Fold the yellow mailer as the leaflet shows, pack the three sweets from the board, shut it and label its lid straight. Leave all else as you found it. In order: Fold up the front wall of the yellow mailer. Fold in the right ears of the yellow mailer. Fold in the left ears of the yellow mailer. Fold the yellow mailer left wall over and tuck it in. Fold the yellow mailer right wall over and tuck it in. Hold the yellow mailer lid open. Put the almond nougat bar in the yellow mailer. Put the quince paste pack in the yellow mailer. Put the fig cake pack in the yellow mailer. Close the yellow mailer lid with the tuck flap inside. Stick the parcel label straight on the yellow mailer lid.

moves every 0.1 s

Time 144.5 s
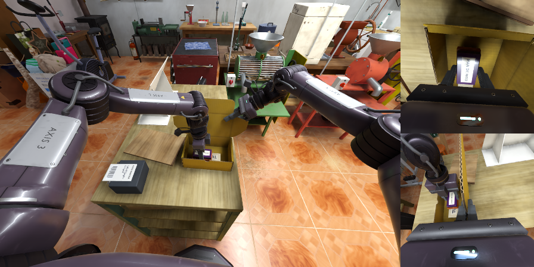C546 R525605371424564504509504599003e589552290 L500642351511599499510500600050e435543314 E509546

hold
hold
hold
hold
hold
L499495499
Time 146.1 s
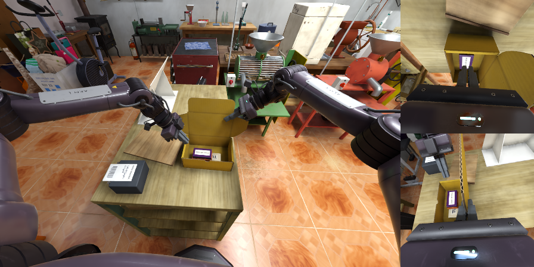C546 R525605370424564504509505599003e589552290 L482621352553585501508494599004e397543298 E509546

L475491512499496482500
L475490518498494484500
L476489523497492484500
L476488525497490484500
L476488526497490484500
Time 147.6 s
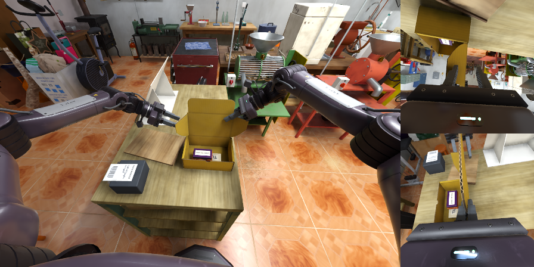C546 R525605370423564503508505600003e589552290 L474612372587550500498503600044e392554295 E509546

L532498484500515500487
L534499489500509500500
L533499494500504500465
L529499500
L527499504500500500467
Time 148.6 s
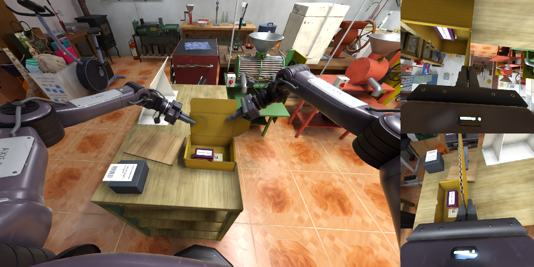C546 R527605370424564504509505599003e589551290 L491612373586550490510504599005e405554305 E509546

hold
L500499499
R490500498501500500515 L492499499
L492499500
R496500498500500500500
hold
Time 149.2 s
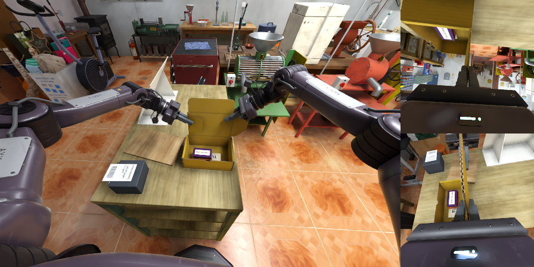C546 R525605370424564504509504600016e589552290 L489612373586550490510503599005e404554304 E509546

R500499498
hold
R504497497
R518485498
R533474499501500500489
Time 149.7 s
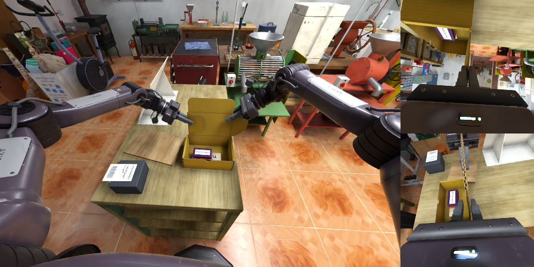C546 R528602370424564504509505599018e590550289 L489612373586550490510503599005e403554303 E509546

R534478505502505502500 L500499498
R527492511501510504500
R521508511501514506500
R518519509502517507500
R520529502503518507500
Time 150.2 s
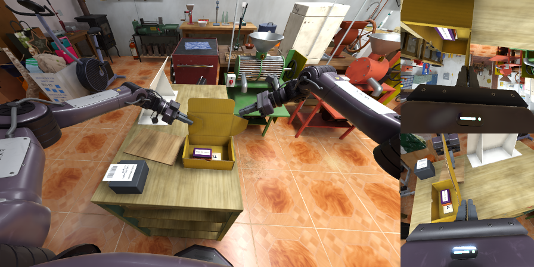C546 R542601376421558521528503596003e600556283 L489612373586550490509503599005e403554303 E509546

R521533494503516507540
R513524485502505505540
R502512479501493503540
R489503478501486502540
R481501480500483501540
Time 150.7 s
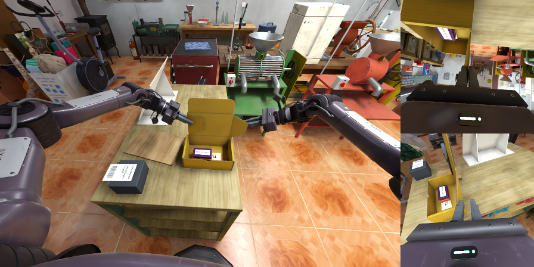C546 R547612369417551525530503595022e608566274 L489612373586550490510503599005e403554304 E509546

R472499484500483501534
R467499489500485500500
R466499494500490500500
R467499499500495500471
R471499505
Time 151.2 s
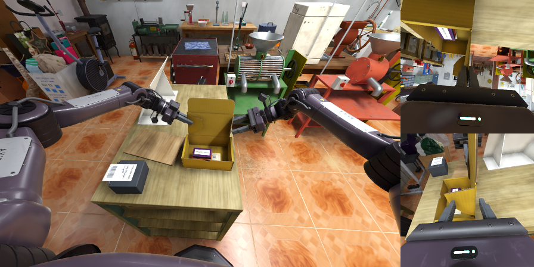C546 R531612365414550506508503600056e599563283 L489612373586550490510503599005e404554304 E509546

R476499509500500500460
R485499509500500500460
R494499508500500500460
R500499505501501500460
R502499500501501500472
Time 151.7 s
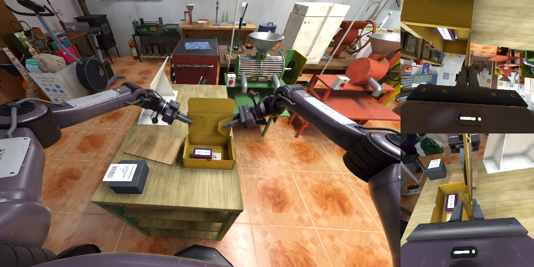C546 R524612370414550505508503600015e591562288 L489612373586550490510503599005e403554303 E509546

hold
hold
R500499499
hold
hold
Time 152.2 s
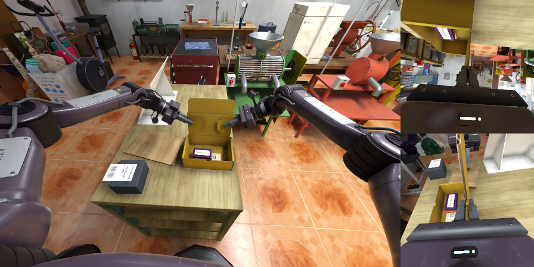C546 R524612370413550504507503600008e591562288 L489612373586550490510503599005e403554303 E509546

hold
R501499498
R502498497
hold
hold
L499499499500499500511
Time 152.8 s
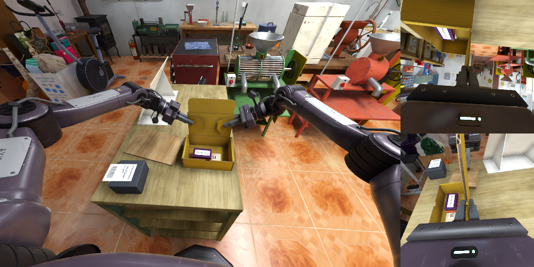C546 R524612369414550505507503600008e592562288 L489612373586550489511503599005e404554304 E509546

hold
hold
hold
L500499499500499500540
L496499494
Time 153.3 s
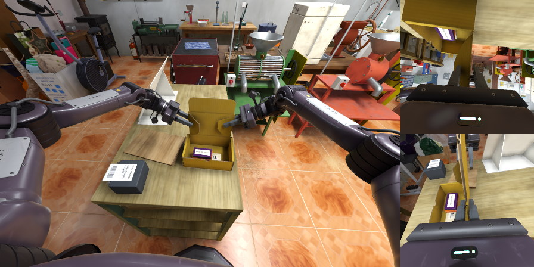C546 R525612369414550506508503600008e592562287 L488612373586550490510503599037e403554303 E509546

L488499486502499500500
L479499485e482496488
L471498490e487494490
R499500494504500500500 L474497491502500504500
R500501489512500499500e522510483 L484494489503499509500
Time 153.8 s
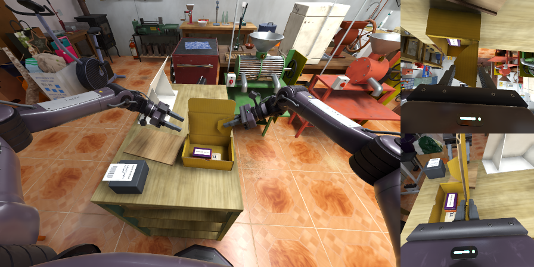C546 R525612368414550508508498600008e594563286 L477611367584554493508500600056e394551296 E509546

R501502484517500499500e530514475 L494490485504499513500
R502502483518500499500 L499488482504499516500
R501503484518500499500 L499488482504499518500
R499504485519500499500 L499489483505499518500
R499505486519499499500 L499489483505499517500
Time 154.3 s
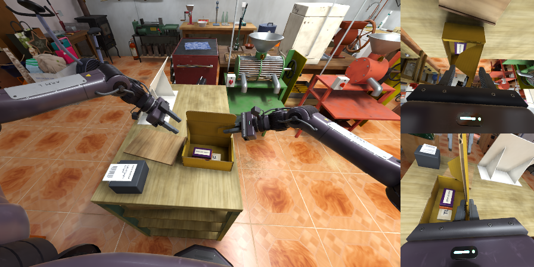C546 R524613361416547526508463593008e609571272 L475605359564577501507493600056e390540292 E509546

R499506487518499499500 L499489482504499518500
R499507487518499499500 L499489482504500518500
R499508487518499499500 L500488482505500517494
R500508488518500499500 L502489482505499517500
R500509488518500499500 L505490483504498517500
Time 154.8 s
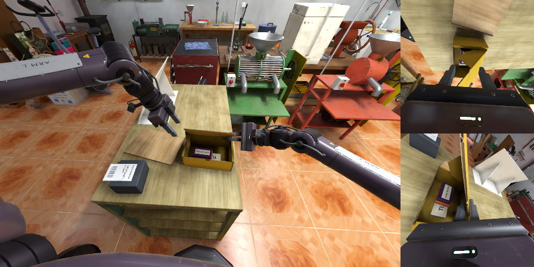C546 R524617355417538541506433574008e616576260 L475599349536593509508487599052e394530291 E509546

R500508490515499499500 L517493487504498516500e533475515
R500506493510499500500 L533498491504499516500e548474522
R501504496506500500500 L544501494503498515500e562478526
L552502495503498513500e570483524
R492500497 L549503496503498510500e564489517
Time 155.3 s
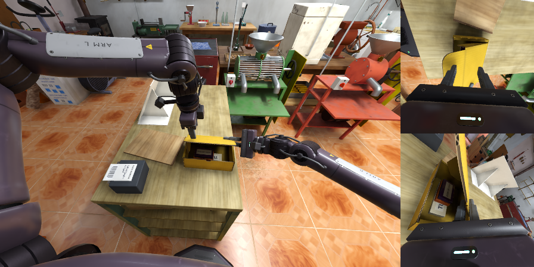C546 R523620353418534546505424564008e617578256 L495599346507598516509484598050e420517302 E509546

L531502496502498508500e548491507
L515500497501499504500e529493502
hold
hold
L498499499
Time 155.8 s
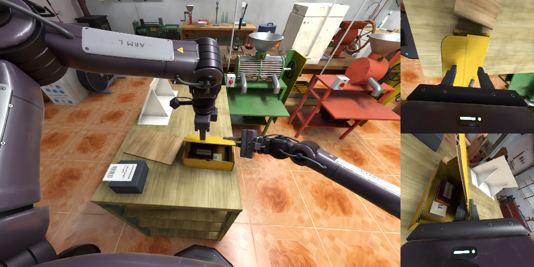C546 R524620353418533546505424564008e617578256 L501600345502599517509483598050e433514303 E509546

hold
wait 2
L498499499
hold
hold
L498501499500500500505
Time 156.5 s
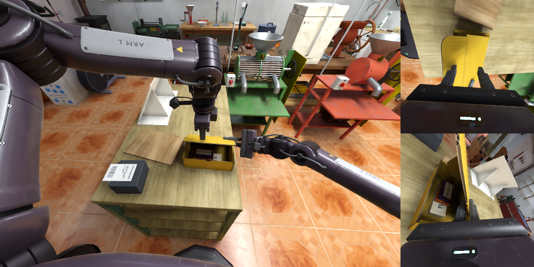C546 R523620353418533546505424564008e617578256 L501600345502599517509483598050e433514303 E509546

L498505496
L498511493500501500515
L499517493
L499522493501501500497
L499525500503501500500
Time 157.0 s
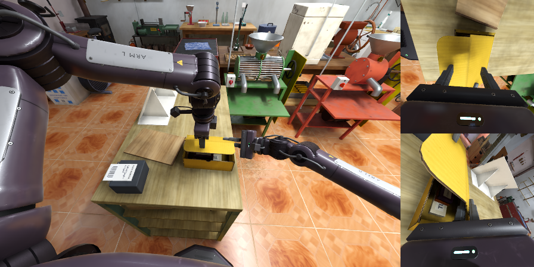C546 R523620353417533546504423563008e617579256 L501607343502598518510482598066e432517305 E509546

L499526507505500499483
L500525511510500499500
L501521513515500498480e503507504
L501514511515500498500
L500511507512500498500
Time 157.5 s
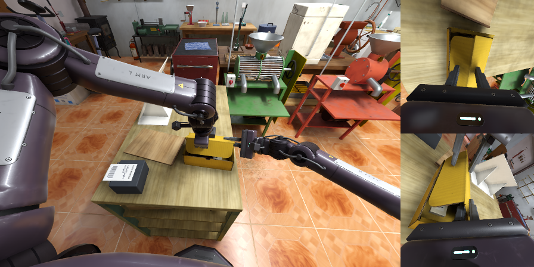C546 R524621354419534547505423563008e617579256 L501617348504593537510463592037e433521307 E509546

L500509505
L499506503502499499500
hold
hold
R496498496502498502500 L498509499504500500503
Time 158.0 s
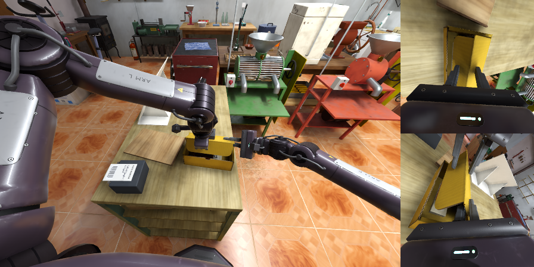C546 R524621354419533547505422563008e617579256 L501618348505591541509459591037e432521307 E509546

R496500495506498501500 L498514497508500499500
R495502494509498501500 L498517496510500499500
R495504493511498500500 L498518497509500498500
R495505493512498500500 L498519497508500498500
R496505494512498500500 L498518498508500498500
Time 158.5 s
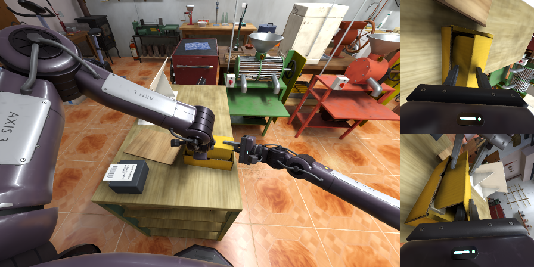C546 R524625352419526553502411545008e618582253 L501624346507582556508443582042e434524309 E509546

R496503494509498501500 L498513500505499499500
R496501495506498501500
R496499496 L499505502499500500500
hold
hold
R496498496500498501518
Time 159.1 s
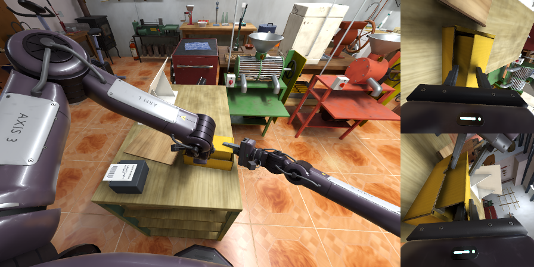C546 R523626351420522556501407538008e617583251 L500626346507580559508440580042e436526310 E509546

hold
hold
hold
R499499499
hold
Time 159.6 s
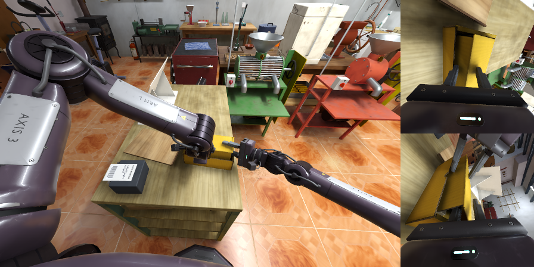C546 R523626350419521554501407538026e617583251 L501627346507581559508441580042e436526310 E509546

R501499499
R514499497
R530499495
R539499493
R540498493e510486486
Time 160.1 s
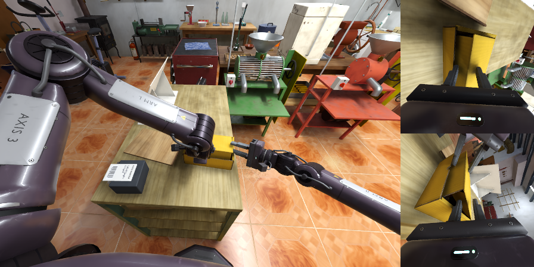C546 R534626349419521554501407538026e621580246 L501627346507581559508441580042e436526310 E509546

R541494492e510484486
R542487493 L498500499499500500513e501498499
R537486493 L498500495495502501500
R528487494 L497501489490504502518
R514491496 L497504487486503502500
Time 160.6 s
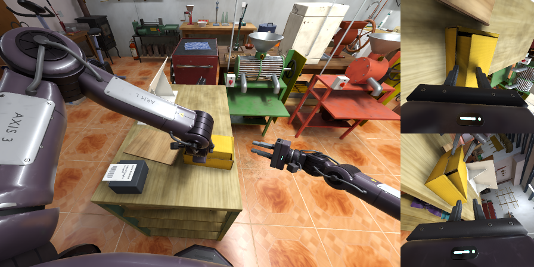C546 R555620345419521554501408538026e625571237 L500627344507585552512447584041e434525309 E509546

L497507488484502502500
R499499500 L498509492483501503500
L498510494482500503500
L499509495482500502500
L499509497484500502500e509508504
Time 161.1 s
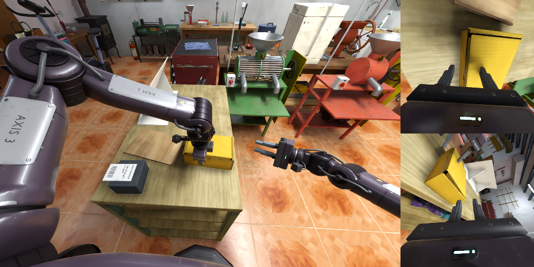C546 R556619345419521554501407538026e626571236 L499632340504597522515478596060e433528310 E509546

L499507498490500502500e510505503
L499505499495500501500e507504502
L499503499
hold
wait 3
R498499500
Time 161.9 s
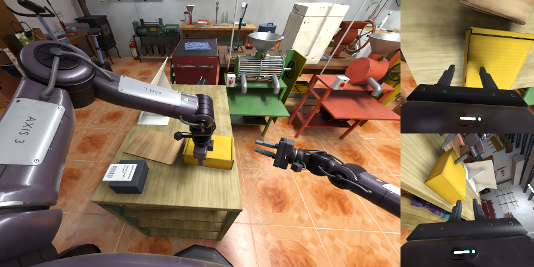C546 R556619345419521554501407538026e626571236 L500634340502599512515488598060e435530311 E509546

hold
hold
hold
R499498499 L499499499
R499493499e499494503 L499494499e502495501
R499485499e499486504 L499486499e502487501
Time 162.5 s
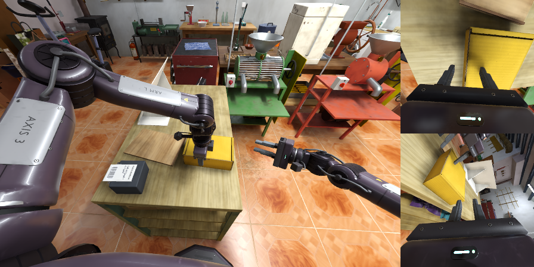C546 R556619345419521554501407538026e626572236 L500634340502599512515488598060e435531311 E509546

R499477499e499481503 L499478499e501481500
R499473499e500480502 L498473499e500478499
R499475499e500481502 L498475499e500479500
R498480499e499482503 L499480499e502482501
R498481499e499482503 L499481499e502482501
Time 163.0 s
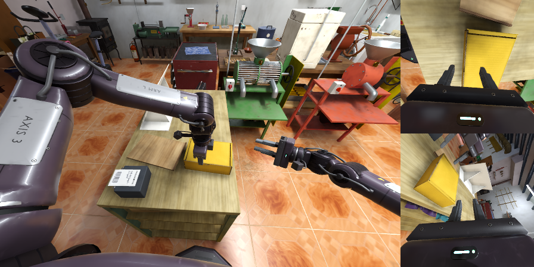C546 R556618345419521554501407538026e626571236 L500633340502599512515488598060e435530311 E509546

R499480499e499482503 L499480499e502481501
R499479499e499481503 L499479499e502480501
R499479498e499481504 L499479499e502481501
R499483499e499483504 L499483499e503483501
R499490499e498489505 L499490499e503489502
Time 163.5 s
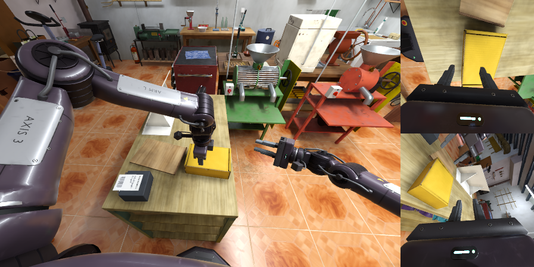C546 R556619345419521554501407538026e626571236 L500633340502599512515488598060e435530311 E509546

hold
hold
hold
R499498499500500500500
hold
L493499498501502499476
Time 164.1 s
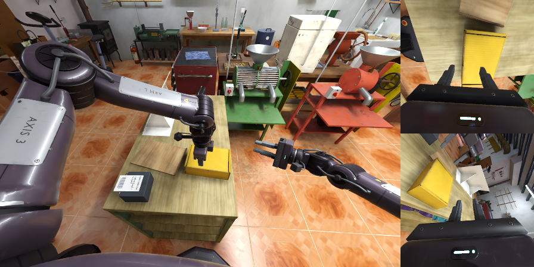C546 R556620345418521554501408538026e626571236 L500635340502599512515488598060e435530311 E509546

L483500497503505497500
L472501495505509494500
L462502493506512492500
L457502491507514491500e431514478
L456501491508515490500e425529469
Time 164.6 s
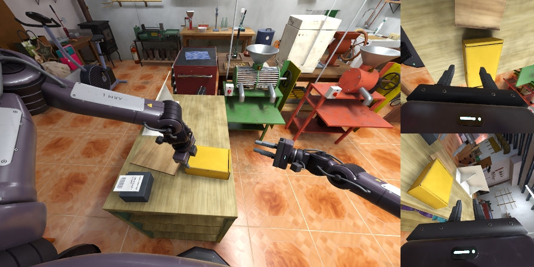C546 R556620345418521554501408538026e626571236 L484635337516597520531476592060e410532304 E509546

L456502491508515490500e426536458
L457502492508515491500e433537448
L457502492508515491500e443534440
L456502493508515491500e455527436
L456503492508515491500e467522438
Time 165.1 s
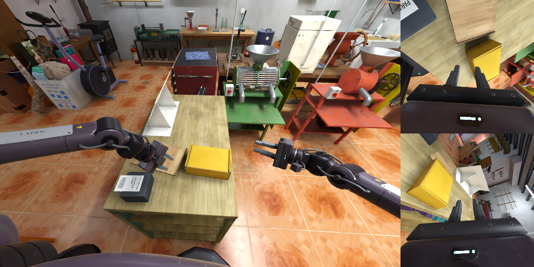C546 R556620345418521554501408538026e626571237 L461637333539588526549456575036e376550274 E509546

R500499499 L457503492508515491500e477520442
L456504493508515491500e486514449
L457506492508515491500e491511460
L457506492508516491500e495506471
L457506492508516491500
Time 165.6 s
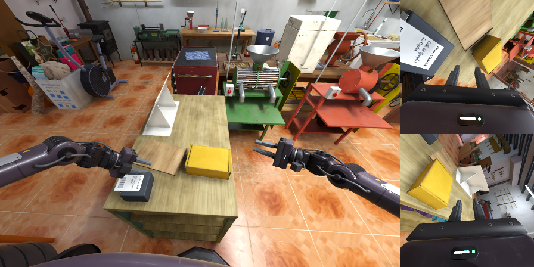C546 R556619346418521554501408538026e626571237 L437639329561576524558437552036e368558248 E509546

L458507492508515491500
L458507492508515491500
L458507492507515491500
L458507492507515491500
L459507491508516491500
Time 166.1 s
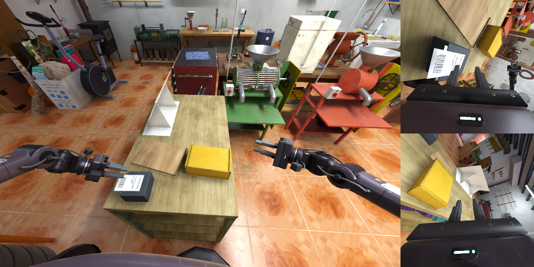C546 R556619346418521554501408538026e627571237 L414644325578561514556421525036e369557249 E509546

L459507491508516491500
L461509492508514491500
L466513494507512490500
L478515496505509491500e519521541
L495517497503505493500
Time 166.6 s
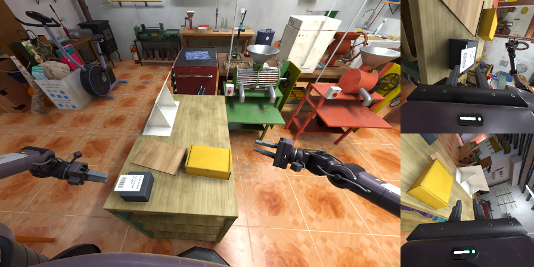C546 R556619346419521554501408538026e627571237 L395650322589545500545411501036e375562271 E509546

L504515497501501495500
hold
hold
hold
hold
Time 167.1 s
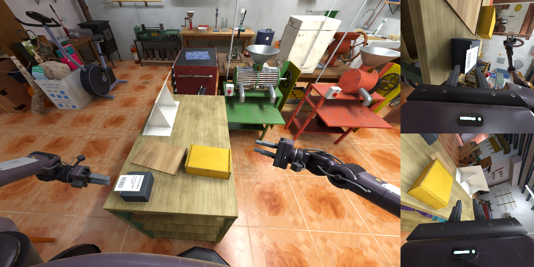C546 R556619346419521554501408538026e627571237 L395654322591541500541409500036e377567273 E509546

hold
hold
L502499499
hold
hold
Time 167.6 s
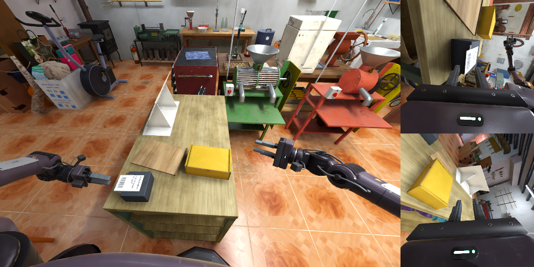C546 R556619346418521554501408538026e627571237 L396654322591541500541409500036e377566273 E509546

L501499499
hold
L502499499
L508500499500500499500
L515502499
L518503498500501499500
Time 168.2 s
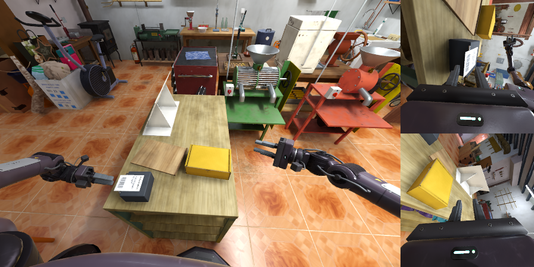C546 R556619346418521554501408538026e627571237 L400655322592540499540408500036e376567272 E509546

L518502498500501498500
L518502499
L516502499500500499500
L510501498
hold
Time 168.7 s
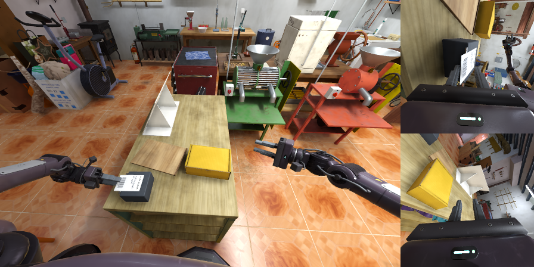C546 R556619346418521554501408538026e627571237 L407657321593538499538407500036e376568270 E509546

L500499499
L500499500500500500464
hold
L501499499
hold
